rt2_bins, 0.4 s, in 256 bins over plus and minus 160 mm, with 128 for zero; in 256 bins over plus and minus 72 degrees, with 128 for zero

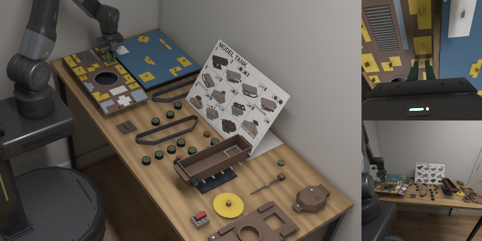R 457 125 876, -1 0 -100, 100 -2 -1, 17. Base. Camera -302 -1422 2102, 44 58 -68, 82 -56 5

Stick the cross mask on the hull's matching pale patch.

0 129 129 132 128 128 128 216 128 128 128
